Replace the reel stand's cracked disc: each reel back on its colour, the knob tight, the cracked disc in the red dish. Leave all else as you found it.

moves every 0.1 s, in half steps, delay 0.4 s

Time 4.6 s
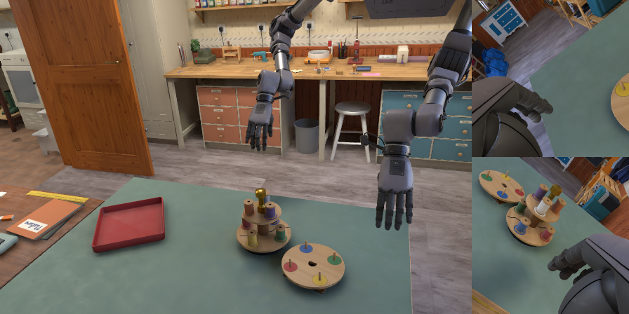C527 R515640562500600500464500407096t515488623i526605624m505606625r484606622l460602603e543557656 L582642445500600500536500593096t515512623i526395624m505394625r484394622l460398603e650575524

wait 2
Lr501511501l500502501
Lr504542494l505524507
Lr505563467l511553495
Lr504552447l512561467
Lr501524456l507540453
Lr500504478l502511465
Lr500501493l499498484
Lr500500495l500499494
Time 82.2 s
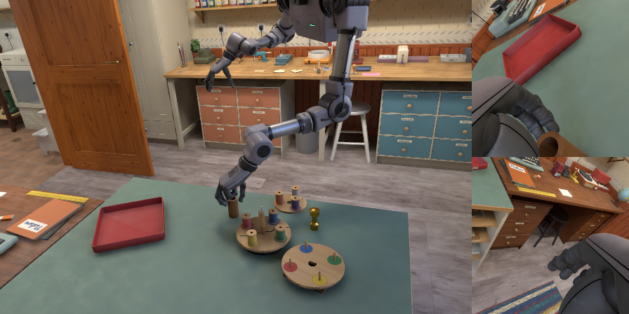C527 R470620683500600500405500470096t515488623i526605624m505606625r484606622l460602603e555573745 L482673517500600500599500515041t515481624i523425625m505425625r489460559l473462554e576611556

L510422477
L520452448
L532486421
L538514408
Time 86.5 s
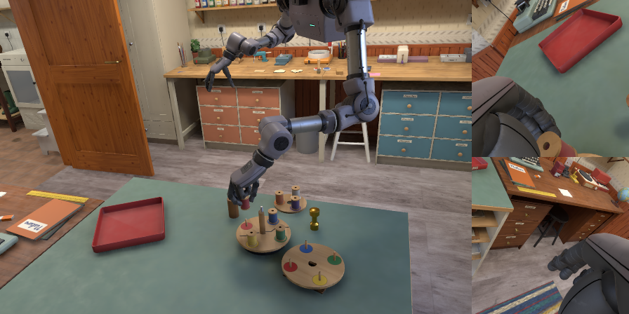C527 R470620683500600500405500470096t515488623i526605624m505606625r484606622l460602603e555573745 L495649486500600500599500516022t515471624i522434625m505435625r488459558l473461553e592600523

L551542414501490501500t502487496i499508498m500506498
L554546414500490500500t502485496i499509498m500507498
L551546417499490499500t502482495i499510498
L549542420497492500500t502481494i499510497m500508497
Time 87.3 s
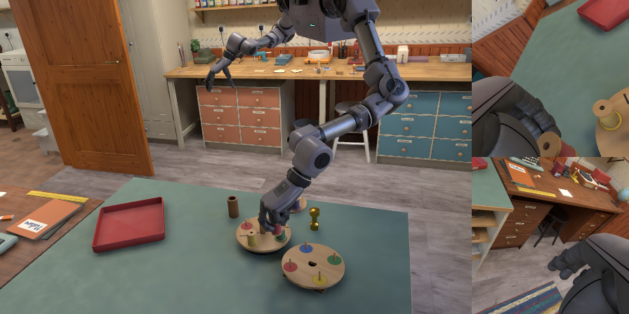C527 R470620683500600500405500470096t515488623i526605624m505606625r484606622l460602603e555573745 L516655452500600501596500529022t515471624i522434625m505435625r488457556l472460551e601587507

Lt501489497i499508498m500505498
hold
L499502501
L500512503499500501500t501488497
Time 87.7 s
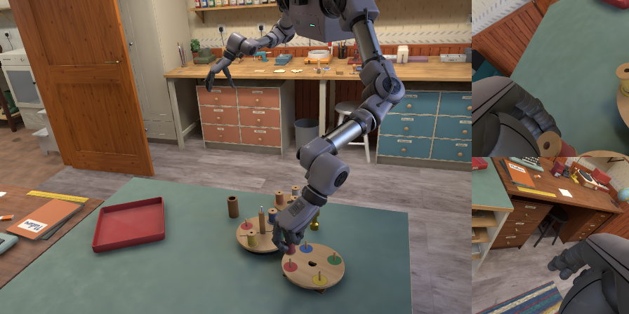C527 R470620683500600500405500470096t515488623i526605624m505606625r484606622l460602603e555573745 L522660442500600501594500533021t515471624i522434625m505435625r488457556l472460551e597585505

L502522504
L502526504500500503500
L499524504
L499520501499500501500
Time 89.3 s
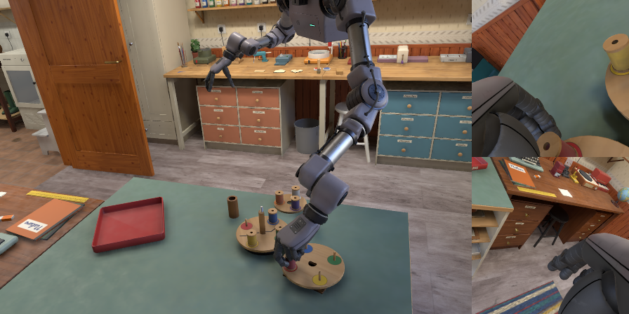C527 R470620683500600500405500470096t515488623i526605624m505606625r484606622l460602603e555573745 L522674443498600499594502533022t514471624i522434625m505435625r488457556l472460551e587589508

hold
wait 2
Lt501494499i500504499m500502500
Lt500499500i500501500m500501500
Lt500501500i500499500m500499500
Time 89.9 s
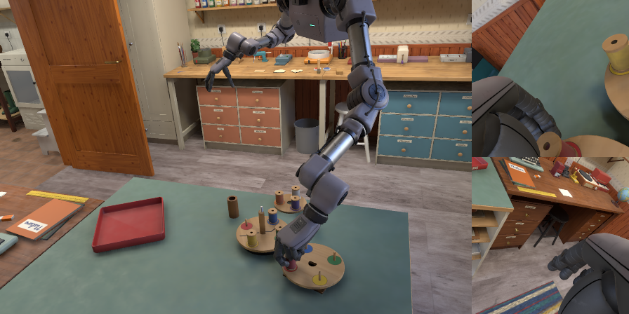C527 R470620683500600500405500470096t515488623i526605624m505606625r484606622l460602603e555573745 L522674443498600499594502533022t514471624i522434625m505435625r488457556l472460551e588589508

Li500499500
Lt500501500i500499500m500499500
Lt500501500i500499500m500499500
Lt500505500i500495500m500495500
Lt501508500i501492500m500491500r500502505l500501504
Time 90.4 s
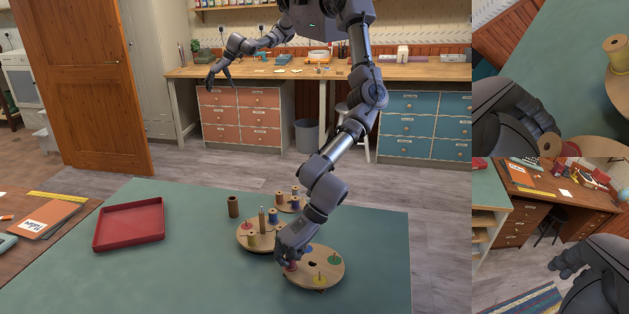C527 R470620683500600500405500470096t515488623i526605624m505606625r484606622l460602603e555573745 L522674443498600499594502533025t514473624i522432626m505434625r488457556l472460551e588589508

Lr500503506
Lt501505500r500502508l500501504
Lr500501506l500501504
Lm500499500r500500504l500501504
L500490500
L500470500l500501502
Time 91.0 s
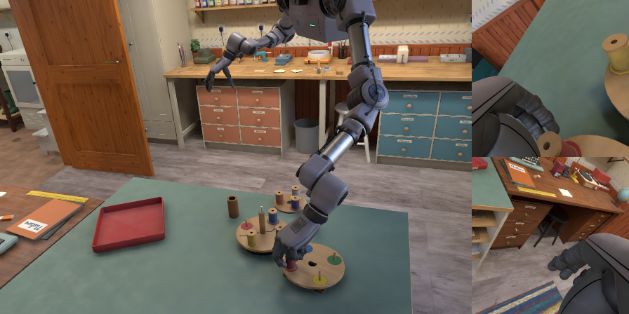C527 R470620683500600500405500470096t515488623i526605624m505606625r484606622l460602603e555573745 L522674443498600499594502533041t515481624i523425626m505425625r489460561l473461554e588589508

L500448500
L495428506
L478432521500504500500
L455456543501510499500
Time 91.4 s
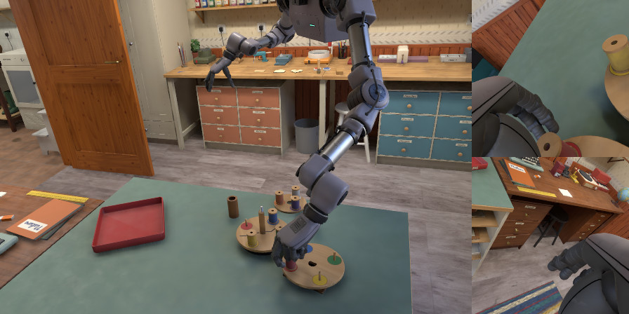C527 R470620683500600500405500470096t515488623i526605624m505606625r484606622l460602603e555573745 L522673443498600499595502533043t515482624i523424626m505424625r489460565l473462558e588589508

L438482562501512499500
L432506568501512499500
L434520567501514499500
L432522565500514500500
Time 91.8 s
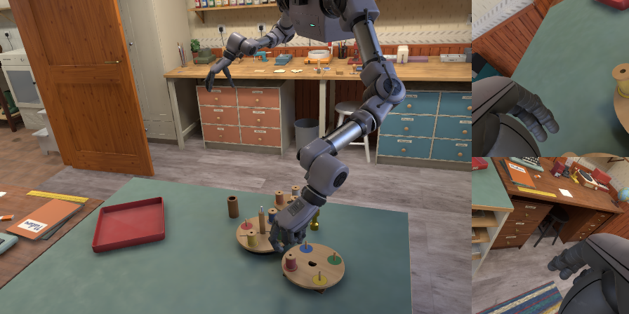C527 R470620683500600500405500470096t515488623i526605624m505606625r484606622l460602603e555573745 L520660445498600499595502532043t515482624i523424626m505424625r489460566l473463559e599586506

L443518554500510500500
L458514543501508499500
L476508524500506500500
hold
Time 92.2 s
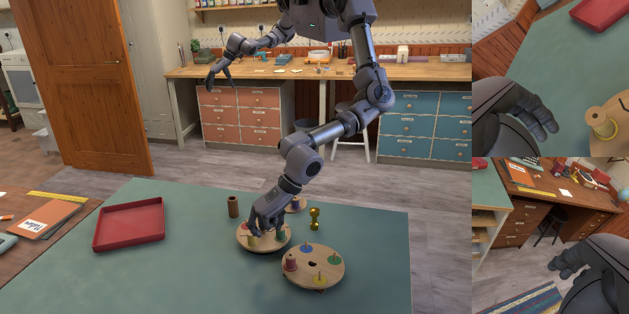C527 R470620683500600500405500470096t515488623i526605624m505606625r484606622l460602603e555573745 L504660460500600500598500521043t515482624i523424626m505424625r489460566l473463559e589595515

L499500501
hold
hold
L500514500t500502500i500498500m500498500
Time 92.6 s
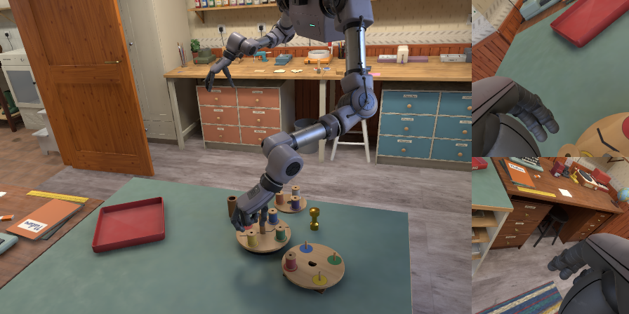C527 R470620683500600500405500470096t515488623i526605624m505606625r484606622l460602603e555573745 L496663468500600500599500515043t515482624i523424626m505424625r489460566l473463559e583597519

L500528500
L499536501
L500540500
L500532500
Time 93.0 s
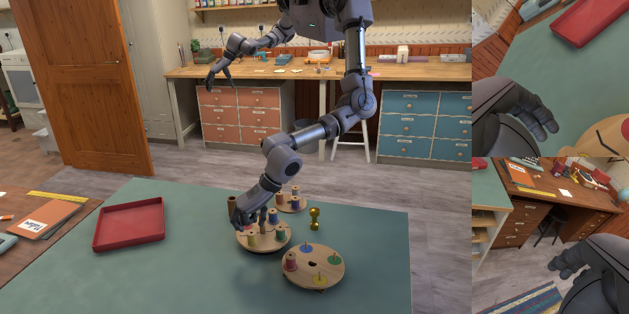C527 R470620683500600500405500470096t515488623i526605624m505606625r484606622l460602603e555573745 L496664468500600500599500516044t515482624i523424626m505424625r489460566l473463559e583598519

L500522500
L500512500
hold
hold
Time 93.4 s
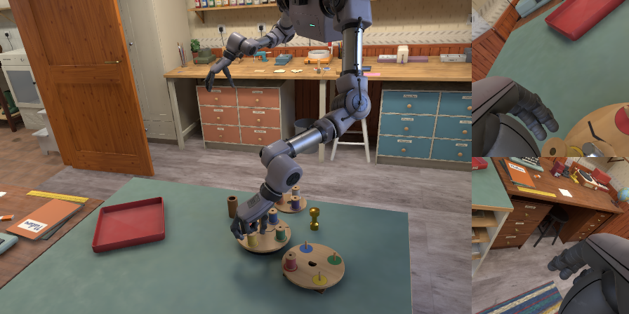C527 R470620683500600500405500470096t515488623i526605624m505606625r484606622l460602603e555573745 L496672468500600500599500516047t515484624i523422626m505422625r489460566l473463559e578598521

hold
hold
hold
Lt500496500i500504500m500503500
Lt500493500i499507500m500507500
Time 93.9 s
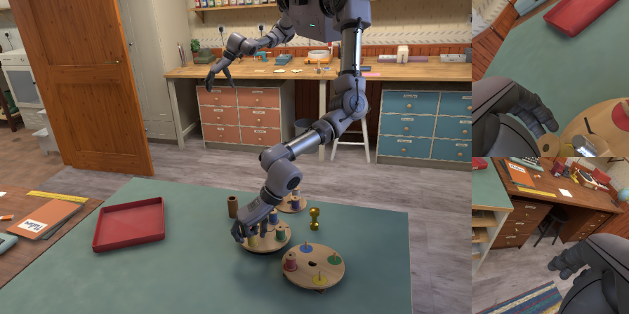C527 R470620683500600500405500470096t515488623i526605624m505606625r484606622l460602603e555573745 L496673468500600500599500516047t515484624i523422626m505422625r489460566l473463559e577598521

Lt500490500i499510500m500510500
Lt500489500i499511500m500511500
Lt500490500i499506500m500511500
Lt500497500i499506500m500505500
Li500504499m500501499
Lt501489497i499507498m500504498r500500498l500499498
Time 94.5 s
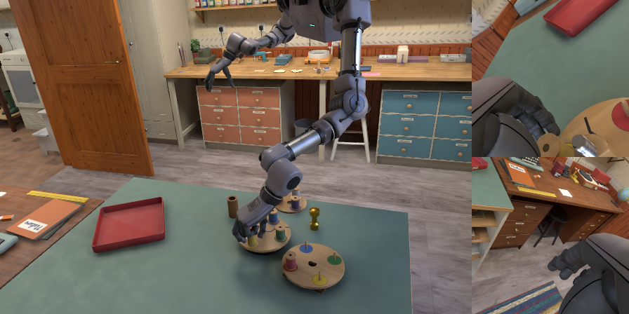C527 R470620683500600500405500470096t515488623i526605624m505606625r484606622l460602603e555573745 L496673468500600500599500516028t515474624i522432626m505432625r489460566l473463559e578598521

Lt502480494i499510497m500507497r500500497l500500497
Lt502478493i499510497m500508497
L500488500t503478493i499513496m500510496r500500497l500500498
L500464500r500500497l500500498
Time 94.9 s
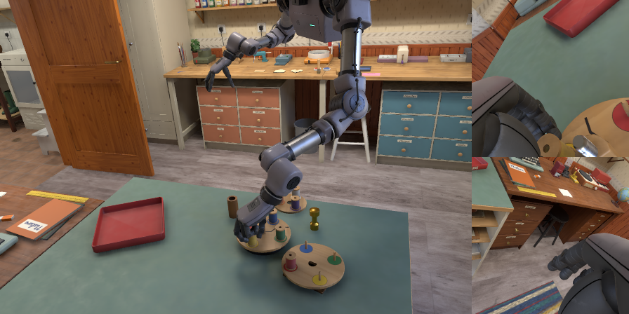C527 R470620683500600500405500470096t515488623i526605624m505606625r484606622l460602603e555573745 L496673468500600500599500516024t515474625i522435626m505435625r489460565l473463559e578598521

L504438496l500500498
L508420491r500500497l500500498
L523424478501494499500
L546444458501482499500r500499497l500499498
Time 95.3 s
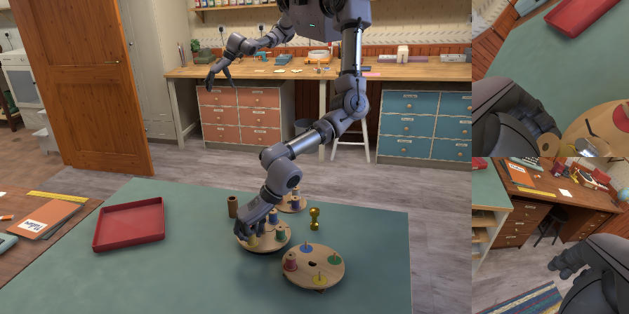C527 R470620683500600500405500470096t515488623i526605624m505606625r484606622l460602603e555573745 L496670468500600500599501516022t515472624i522435626m505436625r489460561l473462556e580598520

L564472442500474500500
L572494433500474500500
L577504427500472500500r500499499l500499498
L577508427500472500500
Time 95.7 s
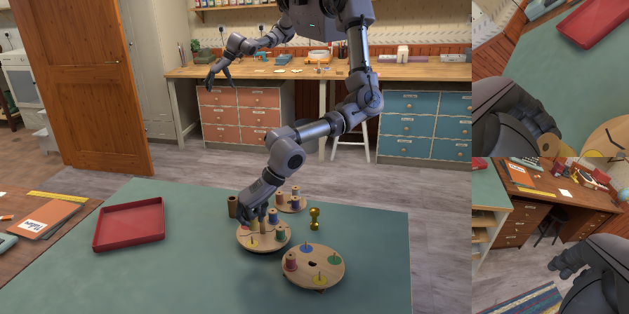C527 R470620683500600500405500470096t515488623i526605624m505606625r484606622l460602603e555573746 L502654463500600500598500522021t515472624i522435626m505436625r489460558l473462554e591594513

L579510428500472500500
L579508428500472500500r500499499l500499499
L576512431500472500500
L567520439499474499500
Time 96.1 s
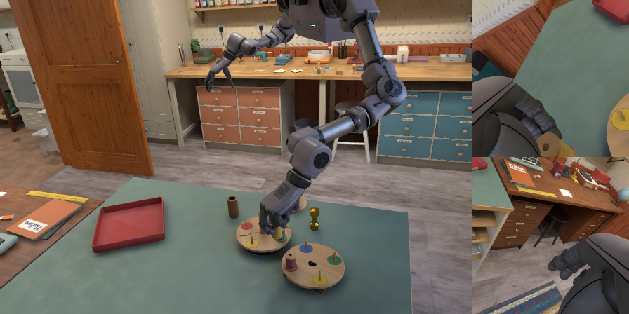C527 R470620683500600500405500470096t515488623i526605624m505606625r484606622l460602603e555573746 L518654448500600500591500542021t515472624i522435626m505436625r488458556l472461551e602586507

L552530452499480499500
L530540473
L509536490
L501520499
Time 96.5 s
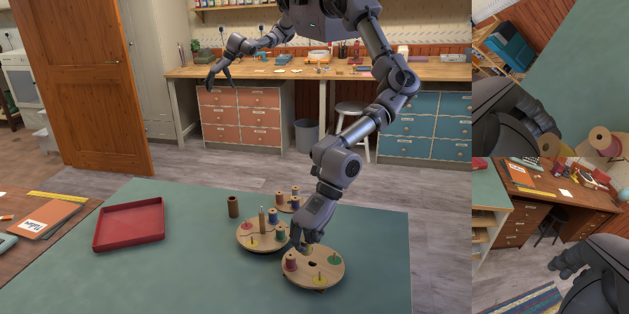C527 R470620683500600500405500470096t515488623i526605624m505606625r484606622l460602603e555573746 L533656434500600501582500558021t515472624i522435626m505436625r488457556l472460550e606581503

hold
hold
hold
hold
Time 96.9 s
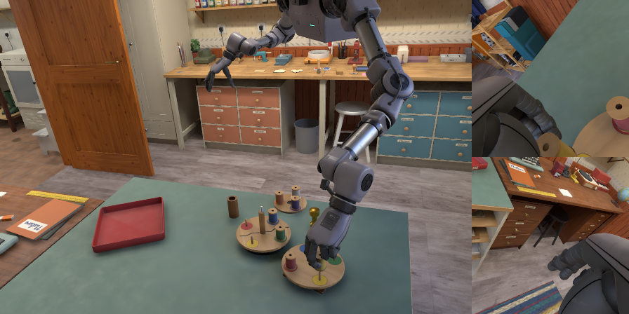C527 R470620683500600500405500470096t515488623i526605624m505606625r484606622l460602603e555573745 L539664429500600500578500563021t515472624i522435626m505436625r488457556l472460550e602583504

L500508500500500503500
L500518503
L500520503500498503500
L499520501
L500524500
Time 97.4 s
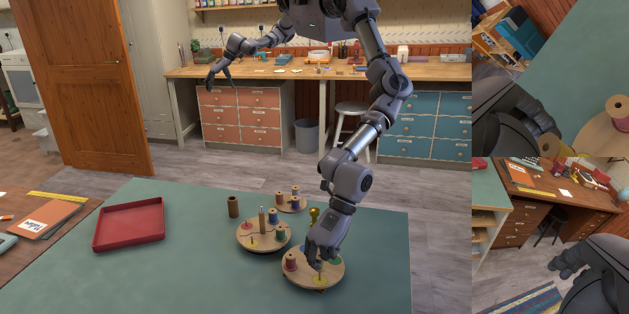C527 R470620683500600500405500470096t515488623i526605624m505606625r484606622l460602603e555573745 L539664429501600500578500563021t515472624i522435626m505436625r488457556l472460550e602583504

L500528500
L501528499
L500522500
L499512499
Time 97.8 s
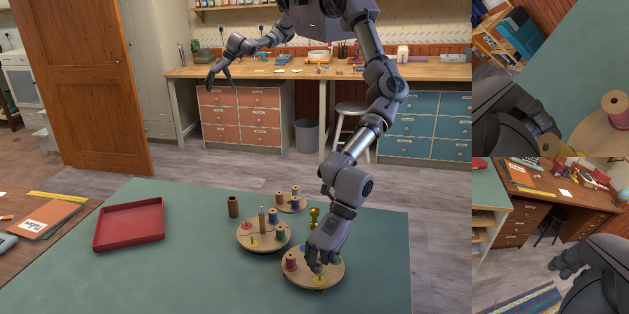C527 R470620683500600500405500470096t515488623i526605624m505606625r484606622l460602603e555573745 L539669430498600500577501563021t515472624i522435626m505436625r488457556l472460550e598586506

hold
L500500500
hold
Lt502484495i499510497m500507497
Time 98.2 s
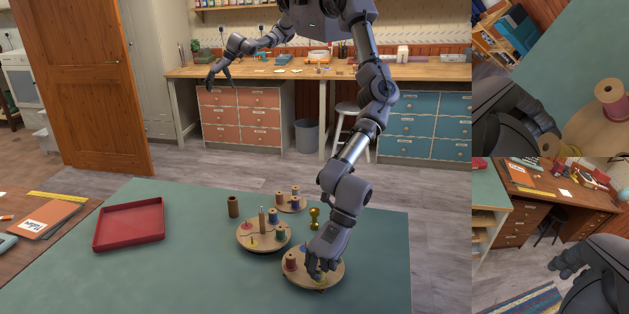C527 R470620683500600500405500470096t515488623i526605624m505606625r484606622l460602603e555573745 L539673429498600500577501563021t515472624i522435626m505436625r488457556l472460550e594587506

Lt501495499i500503499m500503499
Lt500501500i500499500m500499500
hold
Li500499500m500499500
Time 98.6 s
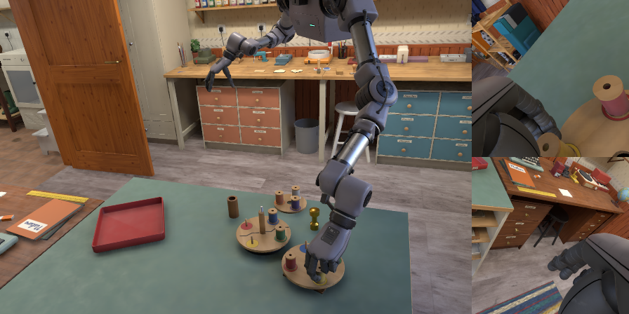C527 R470620683500600500405500470096t515488623i526605624m505606625r484606622l460602603e555573745 L539674429498600500577501563022t515472624i522435626m505436625r488457556l472460550e593587507

Lt500501500i500499500m500499500
Lt500503500i500497500m500497500
Lt500507500i501492500m500493500r500501503l500501503
Lt500508500i501491500m500491500r500502506l500501504
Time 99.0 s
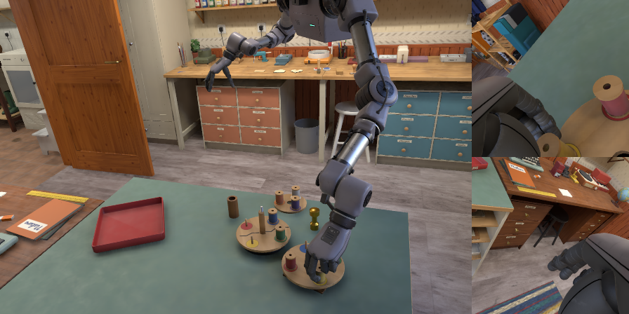C527 R470620683500600500405500470096t515488623i526605624m505606625r484606622l460602603e555573745 L539674429498600500577501563025t515474624i522433626m505434625r488457556l472460550e593587507

Lr500502508l500501504
Lt500503500l500501505
Lr500501504l500501504
L500496500r500500503l500501504
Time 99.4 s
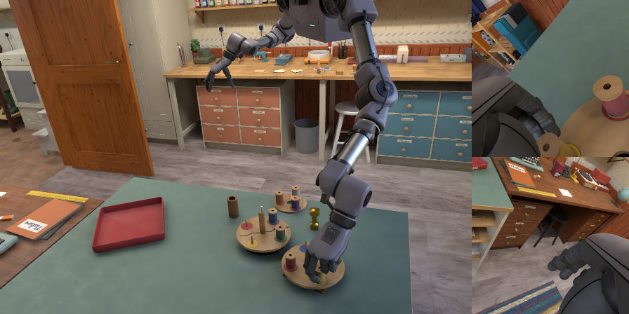C527 R470620683500600500405500470096t515488623i526605624m505606625r484606622l460602603e555573745 L539674429498600500577501563035t515478624i523428626m505429625r488458557l472461552e593587507

L500480500i500501500
L500460500
L499436504
L492424515
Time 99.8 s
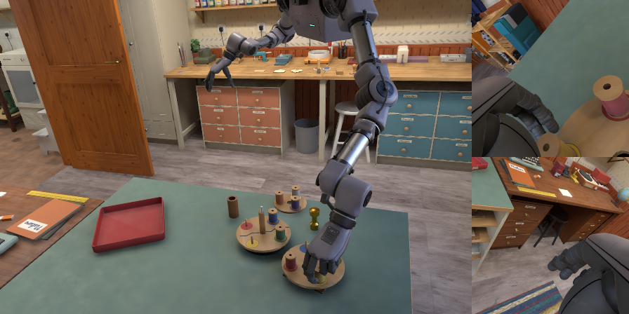C527 R470620683500600500405500470096t515488623i526605624m505606625r484606622l460602603e555573745 L539674429498600500577501563044t515483624i523424626m505424625r489460565l473462558e593587507

L481438542
L466464569
L460494583
L459510587501502499500
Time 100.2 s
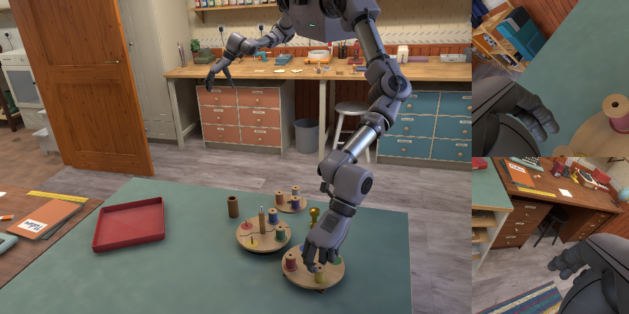C527 R470620683500600500405500470096t515488623i526605624m505606625r484606622l460602603e555573745 L538663430499600500577501563044t515483624i523424626m505424625r489460566l473462559e602584505

L457516585
L457518585500500500500
L459518584
L461516578
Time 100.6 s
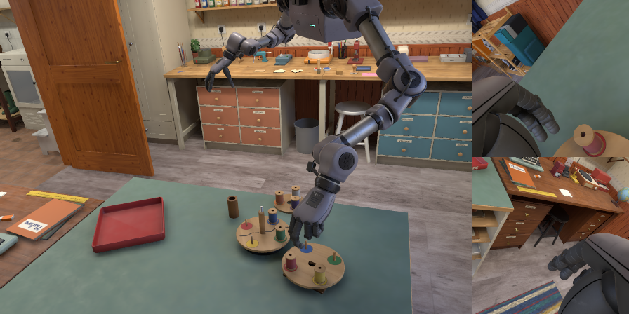C527 R470620683500600500405500470096t515488623i526605624m505606625r484606622l460602603e555573745 L531657445499600500577501563044t515483624i523424626m505424625r489460566l473462559e612582506

L468512565501500499500
L478510545
L488504522
hold
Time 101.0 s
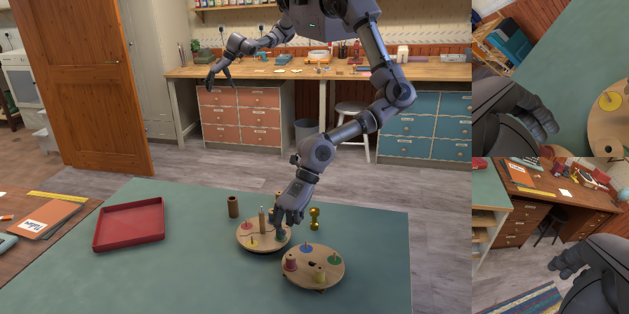C527 R470620683500600500405500470096t515488623i526605624m505606625r484606622l460602603e555573745 L521661466499600500577501563044t515483624i523424626m505424625r489460566l473462559e610595521

hold
hold
L500516500t500501500i500498500m500499500
L501530501m500498500
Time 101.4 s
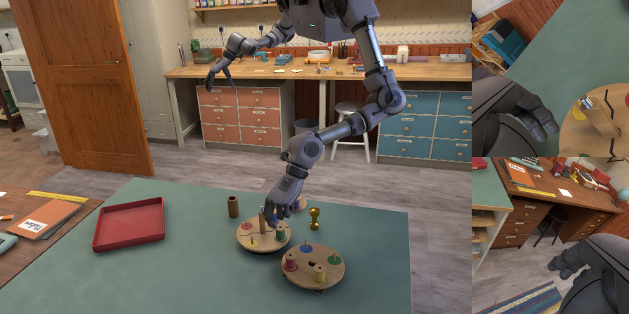C527 R470620683500600500405500470096t515488623i526605624m505606625r484606622l460602603e555573745 L518662472500600500577500563044t515483624i523424626m505424625r489460566l473462559e607599525

L500538503
L500540500
L500532500
L500522500
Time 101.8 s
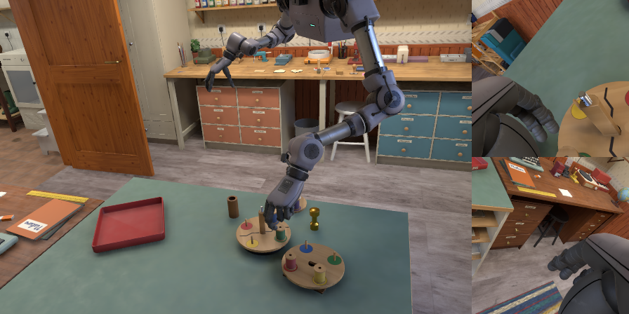C527 R470620683500600500405500470096t515488623i526605624m505606625r484606622l460602603e555573745 L518665472500600500578500563045t515483624i523423626m505423625r489460566l473462559e606600527

hold
L500504500
hold
hold
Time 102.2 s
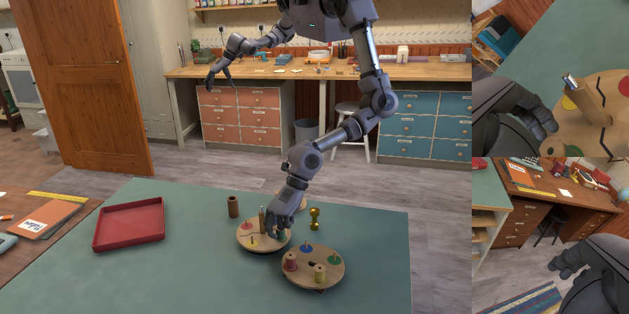C527 R470620683500600500405500470096t515488623i526605624m505606625r484606622l460602603e555573745 L518673472500600500578500563046t514484624i523423626m505422625r489460566l473462559e603602529

Lt501498500i500503500m500502500
Lt501494500i499507500m500505500
Lt500491500i499510500m500509500
Lt500489500i499511499m500510500
Lt500489500i499507499m500511500
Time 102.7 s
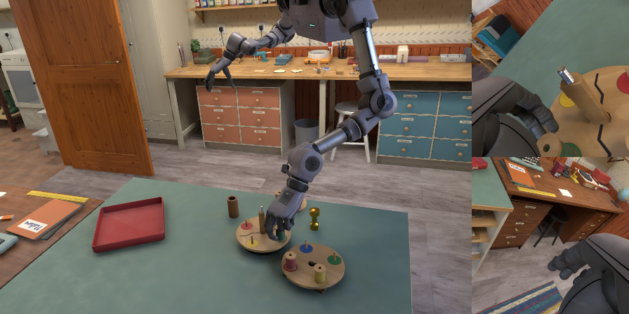C527 R470620683500600500405500470096t515488623i526605624m505606625r484606622l460602603e555573745 L518673472500600500578500563046t515484624i523423626m505422625r489460566l473462559e603602530

Lt500495500i499506500m500505500
Lt500503500i500501500m500505500
Lt501493498i500504499m500503499r500500499
Lt502483495i499507497m500506497r500500497l500500498
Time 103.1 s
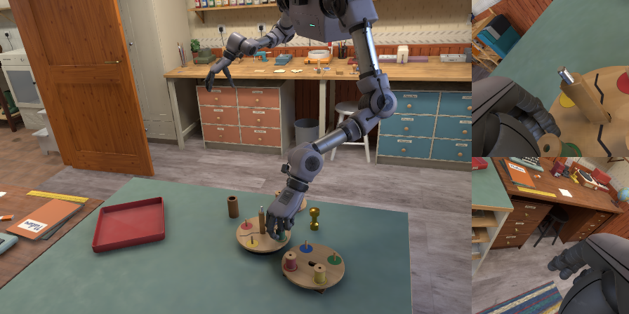C527 R470620683500600500405500470096t515488623i526605624m505606625r484606622l460602603e555573745 L518673472500600500578500563026t515474624i522434625m505432625r489460566l473462559e603602530

Lt502476492i499510497m500507496
L500496500t502478493m500508496r500500497l500500497
L500478500i499512497m500509497r500500497
L501458499i499513496m500510496l500500498
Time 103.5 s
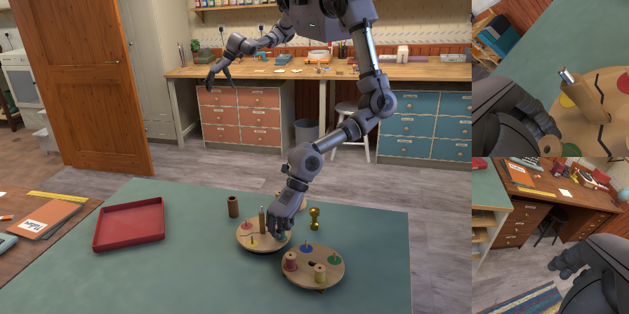C527 R470620683500600500405500470096t515488623i526605624m505606625r484606622l460602603e555573745 L518673472500600500578500563023t515474624i522435625m505436626r489460566l473462559e603602530

L504434496r500500497l500500498
L510422492
L526436480500490500500r500499497l500499498
L542462468500480500500
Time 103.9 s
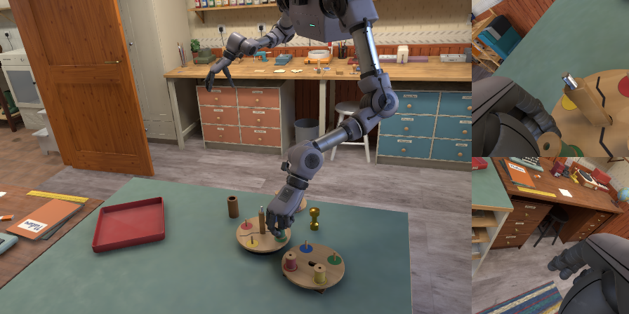C527 R470620683500600500405500470096t515488623i526605624m505606625r484606622l460602603e555573745 L518668472500600500578500563021t514471624i522434626m505436625r489460561l473462556e605601528

L558492458500474500500r500499498l500499498
L566512449500470500500
L573522444500466500500r500499498l500499498
L575524441500466500500
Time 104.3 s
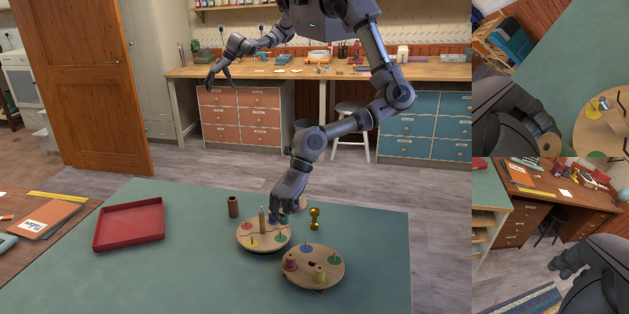C527 R470620683500600500405500470096t515488623i526605624m505606625r484606622l460602603e555573745 L524655468500600500573500569021t514471624i522435625m505436625r488459558l473462553e615593519

L573526444500468500500
L570526447500470500500
L558520458500474500500
L541512470499482499500
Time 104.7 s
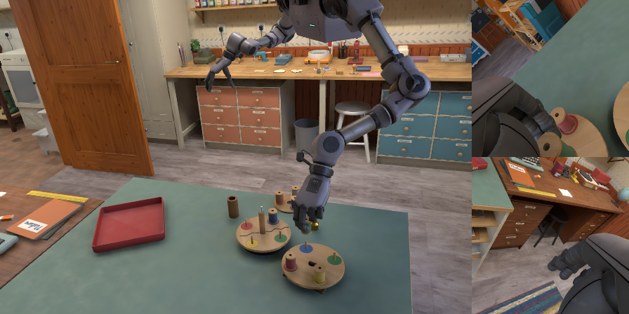C527 R470620683500600500405500470096t515488623i526605624m505606625r484606622l460602603e555573746 L539659456500600500554500584021t514471624i522435625m505436625r488458556l472461551e621586514

L519506485499492499500
hold
hold
hold
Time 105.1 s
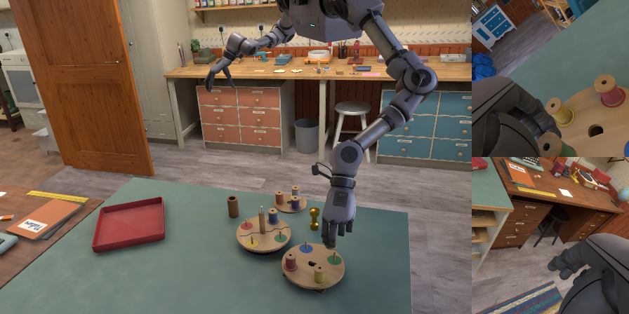C527 R470620683500600500405500470096t515488623i526605624m505606625r484606622l460602603e555573745 L551663447500600500537500593021t514471624i522435625m505436625r488458556l472460551e623583512

hold
L501508501497500503500
L503516503497500506500
L502520504499500504500
L499520501
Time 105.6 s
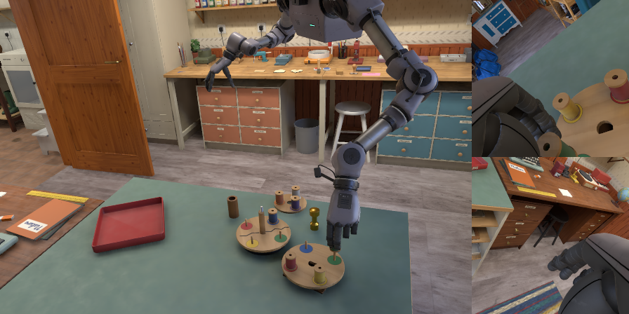C527 R470620683500600500405500470096t515488623i526605624m505606625r484606622l460602603e555573745 L552664446500600500536500593021t514471624i522435625m505436625r488458556l472460551e623583512

L499524501
L500528500
L501530499
L500524500
